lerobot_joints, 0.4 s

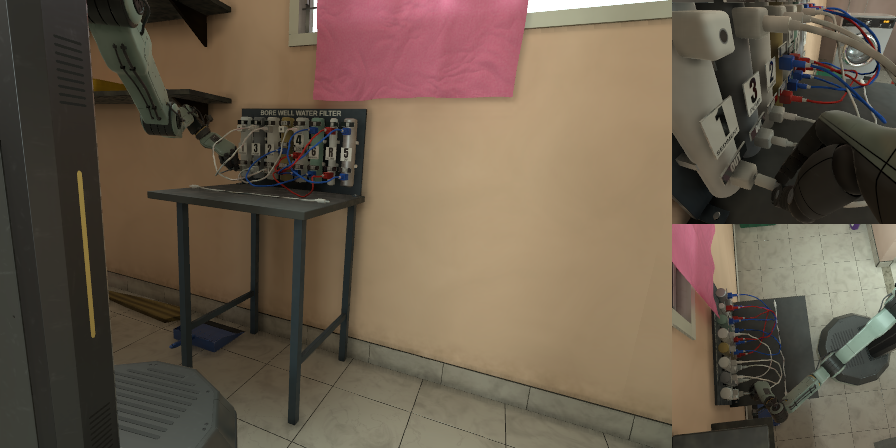R joints -24 53 49 -44 -97 130, 823 152 800, 54 -3 -84, -18 -98 -8, 0, tips 18 47 148, 22 68 151, 8 52 85, -13 49 75. Torso joints 455. Base. Camera -565 -647 887, 95 23 -20, 24 -97 5
{"j1.pos": -24.3, "j2.pos": 53.0, "j3.pos": 49.4, "j4.pos": -44.1, "j5.pos": -96.6, "j6.pos": 129.6, "grip.pos": 0, "thumb_x.pos": 17.6, "thumb_y.pos": 47.0, "thumb_z.pos": 148.0, "index_x.pos": 21.5, "index_y.pos": 67.8, "index_z.pos": 151.0, "middle_x.pos": 8.3, "middle_y.pos": 52.4, "middle_z.pos": 84.7, "ring_x.pos": -13.4, "ring_y.pos": 48.6, "ring_z.pos": 74.8, "t1.pos": 455.3, "forward.pos": 0.0, "left.pos": 0.0, "turn_left.pos": 0.0}

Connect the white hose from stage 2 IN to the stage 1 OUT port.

{"j1.pos": -23.8, "j2.pos": 56.5, "j3.pos": 42.3, "j4.pos": -43.8, "j5.pos": -93.0, "j6.pos": 131.9, "grip.pos": 0, "thumb_x.pos": 24.1, "thumb_y.pos": 80.8, "thumb_z.pos": 132.1, "index_x.pos": 29.6, "index_y.pos": 29.4, "index_z.pos": 131.6, "middle_x.pos": 8.3, "middle_y.pos": 52.3, "middle_z.pos": 79.3, "ring_x.pos": -13.4, "ring_y.pos": 49.6, "ring_z.pos": 70.8, "t1.pos": 455.3, "forward.pos": 0.0, "left.pos": 0.0, "turn_left.pos": 0.0}
